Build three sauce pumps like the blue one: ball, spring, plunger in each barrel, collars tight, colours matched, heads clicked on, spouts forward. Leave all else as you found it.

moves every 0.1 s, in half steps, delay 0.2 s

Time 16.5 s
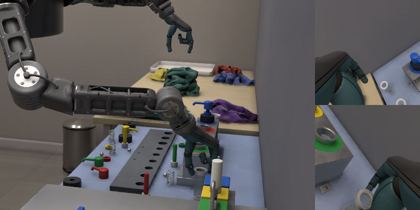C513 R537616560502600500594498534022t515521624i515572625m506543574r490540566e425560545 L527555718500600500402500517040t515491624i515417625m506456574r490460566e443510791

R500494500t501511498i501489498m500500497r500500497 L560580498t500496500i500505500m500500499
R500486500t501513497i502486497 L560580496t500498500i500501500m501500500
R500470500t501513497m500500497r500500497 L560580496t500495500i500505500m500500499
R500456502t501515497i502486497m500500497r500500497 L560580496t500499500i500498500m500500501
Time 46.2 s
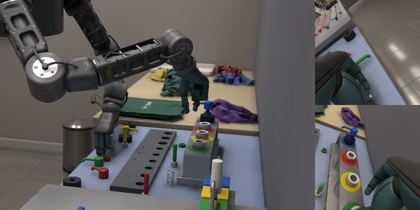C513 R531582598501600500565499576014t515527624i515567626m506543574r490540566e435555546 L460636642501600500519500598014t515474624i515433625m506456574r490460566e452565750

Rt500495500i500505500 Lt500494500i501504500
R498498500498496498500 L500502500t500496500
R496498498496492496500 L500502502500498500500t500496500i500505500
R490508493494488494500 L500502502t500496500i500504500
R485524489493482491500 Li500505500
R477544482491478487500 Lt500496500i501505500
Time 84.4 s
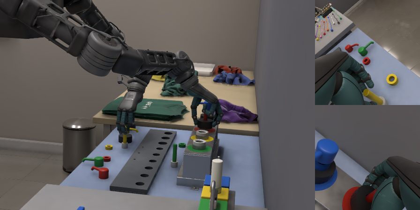C513 R547606648500600501599500483044t514518624i524576626m506576625r489543556e464542579 L478622667500600500530500595025t515473624i524433626m506433625r490460566e452551768

R500502502498568500500e516468577
R500502502498542500500
R498500502500520502500t505521496i498490498
hold
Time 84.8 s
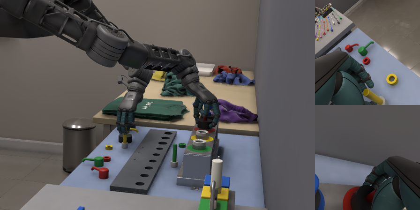C513 R547606648501600500572499431044t513517624i524575626m506576625r489543556e468538599 L478622667500600500530500595025t515473624i524433626m506433625r490460566e452551768

hold
hold
R500500500t501513498i499494499m500493498
R500498500t500502500i500499500m500499500
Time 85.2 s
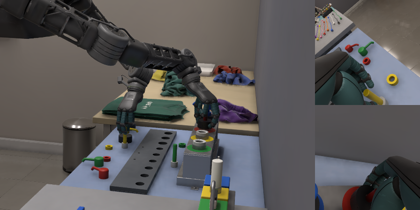C513 R547606648500600501571500429045t515517624i523576626m506577625r489543556e468538600 L478622667501600500530500595025t515473624i524433626m506433625r490460566e452551768

Rt500498500i500501500m500502500
Rt500496500i500503500m500504500
R500498500500498500500t500493500i500507500m500507500r500499501
R500500500500494500500r500499505
R500500498500488500500t500497500m500503500r501497507
R500500498500478500500i500501500r501498507
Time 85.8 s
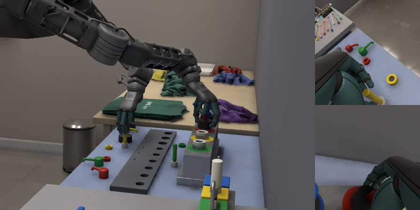C513 R547606648500600501572500431058t515510624i523583626m506584626r489542558e468538599 L478622667501600500530500595025t515473624i524433626m506433625r490460566e452551768

R502500498500460500500
R500500500500440500500r500500503e501496432
R500500500500418500500
R500500498500404500500
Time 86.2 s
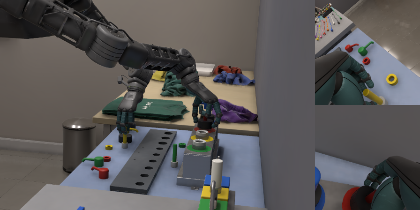C513 R547605648500600501589500454060t515510624i523584626m506584626r490540565e468538589 L478622667501600500530500595025t515473624i524433626m506433625r490460566e452551768

R500500498502398500500e496482417
R500500500502400500500
R500498500502412500500e505464458
R500500500502428500500
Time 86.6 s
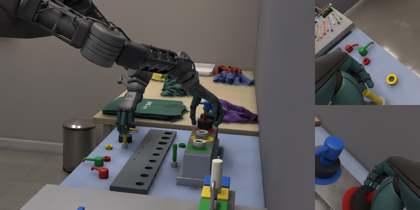C513 R547606648500600500599500515060t515510624i523584626m506584626r490540566e467536576 L478622667500600500530500595025t515473624i524433626m506433625r490460566e452551768

R504498500502436500500
R502500500500440500500
R502498500500440500500
R500500500500440500500
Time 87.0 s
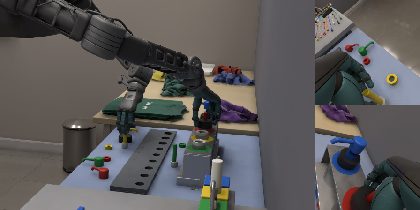C513 R547606648500600500574500567060t515510624i523584626m506584626r490540566e468530570 L478622667501600500530500595025t515473624i524433626m506433625r490460566e452551768

R500500500500440500500
R500500502500436500500
R500500502500432500500
R500500502500432500500
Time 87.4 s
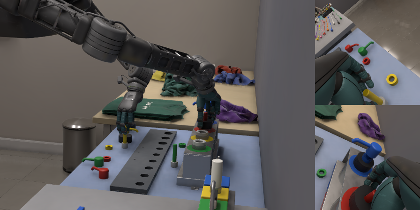C513 R547605647500600500543500590060t515510624i523584626m506584626r490540566e468532574 L478622667500600500530500595025t515473624i524433626m506433625r490460566e452551768

R500500500500444498500
R502500500500460498500
R500500498498474500500
R498500500498486500500
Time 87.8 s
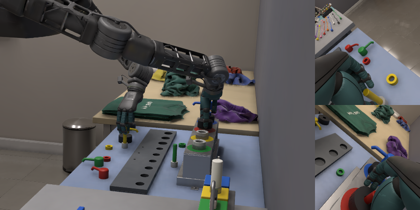C513 R547606648500600501501499600060t515510624i523584626m506584626r490540566e470532591 L478622667501600500530500595025t515473624i524433626m506433625r490460566e452551768

hold
hold
R502500498500500500500
hold
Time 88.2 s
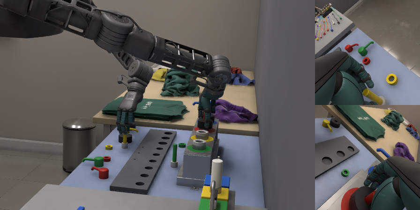C513 R547606648500600500492500600060t515510624i523584626m506584626r490540566e471529603 L478622667500600500530500595025t515473624i524433626m506433625r490460566e452551768

hold
Rt500505500i500496500m500495500
hold
Rt500505500i501496500m500495500
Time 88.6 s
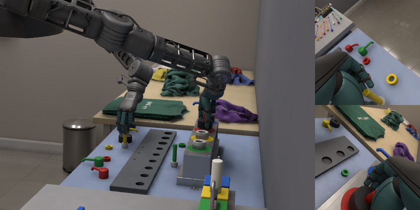C513 R547606648500600501491499600060t515510624i523584626m506584626r490540566e471528605 L478622667500600500530500595025t515473624i524433626m506433625r490460566e452551768

R500500500t500504500i501495500m500494500
Rt500499500i500495500m500494500
Ri500494500m500494500
Ri500494500m500500499
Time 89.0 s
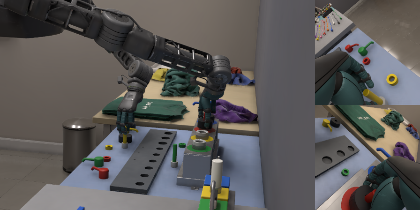C513 R547606648500600501491499600048t515514624i524577626m506576626r490540566e471528605 L478622667500600500530500595025t515473624i524433626m506433625r490460566e452551768

Rt500501500i500499499m500499499
Rt501520497i499492498m500491497r500500498
Rt503537491i498483496m500482495r500500497
Rt504545485i497477494m499478492r500500497
Rr500500497
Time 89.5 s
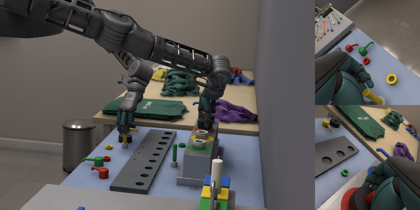C513 R547606648500600501491499600045t515514624i524575625m506574625r490540566e471528605 L478622667500600500530500595025t515473624i524433626m506433625r490460566e452551768

Rt505545484i497476493m499477491r500500497
Rr500500497e501502492
Rr500500497
R502500500500504500500
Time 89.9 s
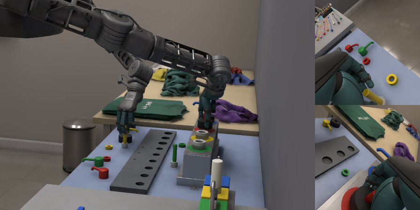C513 R547606648500600501491499600043t515516624i523574625m505573625r490540561e471528605 L478622667500600500530500595025t515473624i524433626m506433625r490460566e452551768

R502500500500510500500r500501498
R500500498500520500500
R500500498500534500500
R502500498500550500500t503545483r500501498
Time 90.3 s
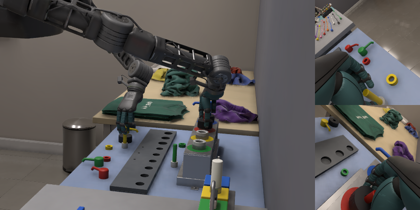C513 R547606648500600500495500600043t516516624i523574625m505573625r490541558e471530599 L478622667500600500530500595025t515473624i524433626m506433625r490460566e452551768

R500500498500564500500
R500500498502566498500
R500500498502564498500
R500500498502562500500
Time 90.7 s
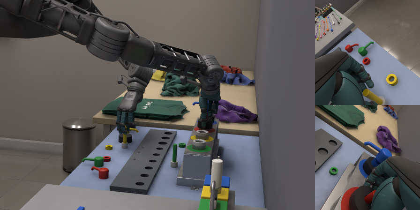C513 R547606648500600499528501596042t515516624i523574625m505573625r490542556e469533580 L478622667500600500530500595025t515473624i524433626m506433625r490460566e452551768

R500500500502562502500e494500475
R498502502500564502500e483528487
R498502502500564500500e478544498
R498502500500572500500
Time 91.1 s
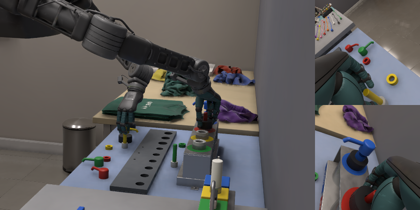C513 R547606648500600501568499573042t515516624i523574625m505573625r490542556e468531570 L478622667501600500530500595025t515473624i524433626m506433625r490460566e452551768

R498500500500582500500
R500502500498590500500
R500502502498598500500
R498500502500602500500
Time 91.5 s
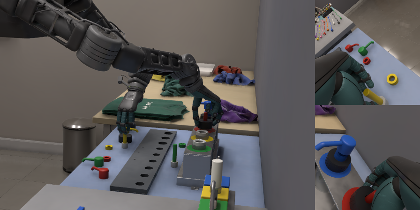C513 R547606648500600501596499530042t514517624i523574625m505574625r490542556e465539572 L478622667501600500530500595025t515473624i524433626m506433625r490460566e452551768

R498502502500604500500e511498595
R498502502498594502500e519476598
R498500502498570502500e516472579
R498500502498544502500
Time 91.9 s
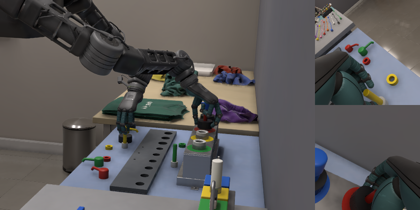C513 R547606647501600502591500459042t514517624i523574625m505573625r490542556e465542587 L478622667500600500530500595025t515473624i524433626m506433625r490460566e452551768

hold
R498500502500506500500
hold
hold
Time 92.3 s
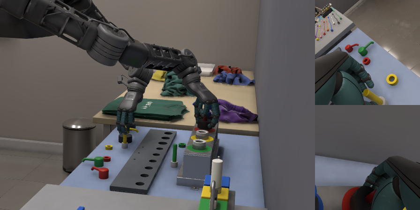C513 R547606647500600501571500430042t513517624i523574625m505574625r490542556e467538599 L478622667500600500530500595025t515473624i524433626m506433625r490460566e452551768

Rt503528493i499485497m501485495r500501500
Rt500505500i500497500m500497500r500501500
Rt500498500i500502500m500501500r500499500
Rt500497500i499503500m499503500r500499500
Rt500492499i500507499m500507499r500499502
Rt501492499i500511499m501511499r500499505
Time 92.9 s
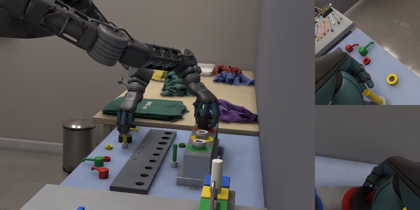C513 R547606647501600501571500429046t513515625i523576626m505575626r490543556e467538599 L478622667501600500530500595025t515473624i524433626m506433625r490460566e452551768

Rt501496500i501507500m501508500r500499506
Rt501500500i501501500m501502500r500499506
Rt501502500m501498500r500499505
Rt501502500i500498500
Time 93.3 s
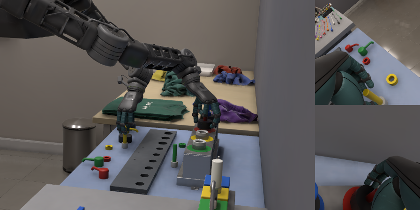C513 R547606648501600501571500429064t514507624i523586625m505586625r490541561e467538599 L478622667500600500530500595025t515473624i524433626m506433625r490460566e452551768

Rr500500502
R500500498500498500500
R500500500500492500500e505494490
R500500500500484500500
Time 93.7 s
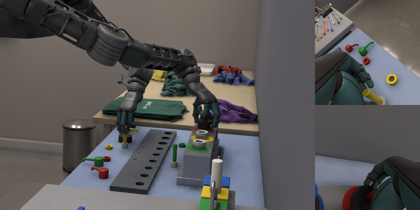C513 R547606648501600501571500429060t515509624i524584625m506584625r490540565e467538599 L478622667500600500530500595025t515473624i524433626m506433625r490460566e452551768

R502500500500472500500
R500500500500454500500
R500500498500436500500
R500500498500414500500e498490414
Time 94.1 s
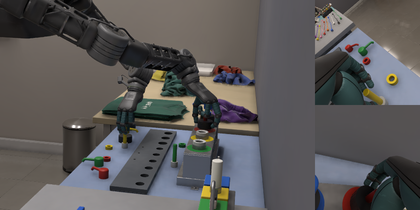C513 R547606648501600501581500442060t515510624i524584625m506584625r490540566e468538592 L478622667501600500530500595025t515473624i524433626m506433625r490460566e452551768

R500500500500400500500
R500498500500398500500
R500500500500404500500e502470444
R500498500502418500500
